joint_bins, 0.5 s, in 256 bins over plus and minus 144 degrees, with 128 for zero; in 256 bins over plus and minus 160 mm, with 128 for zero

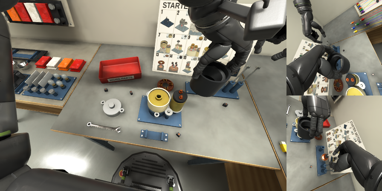R joints 123 67 -87 101 117 -78 -17, 461 -274 1062, 0 0 -100, 56 83 0, 14, tips 15 27 124, 15 68 125, 7 44 74, -10 40 66, -21 39 60. L joints 134 14 -96 104 110 -50 23, 378 -125 1047, 0 -1 -100, -36 93 -1, 73, tips 15 -2 125, 24 -91 126, 7 -91 125, -11 -42 56, -22 -42 51. Torso joints 197. Base. Camera 140 10 1267, 53 12 -84, 17 -98 -3

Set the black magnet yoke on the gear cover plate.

128 128 128 128 128 128 128 38 128 128 128 128 128 128 128 128 128 128 128 128 128 128 128 128 144 127 142 128 127 125 155 128 128 128 128 128 128 128 128 128 128 128 128 128 128 128 128 128 128 128
